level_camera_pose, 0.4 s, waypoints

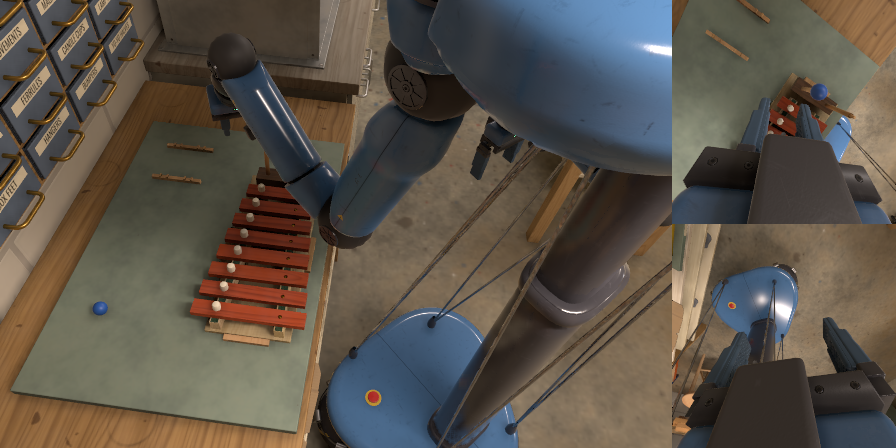R 397 803 814, 0 100 0, 83 0 56, 94. L -168 678 773, -10 93 35, 96 0 28, 36. Base. Camera 930, 3 79 61, 100 -4 0
R599701453500600500583500556094 L458670443490593535596500528036 B500500500

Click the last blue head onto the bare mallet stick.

L434684417485594532591500541039
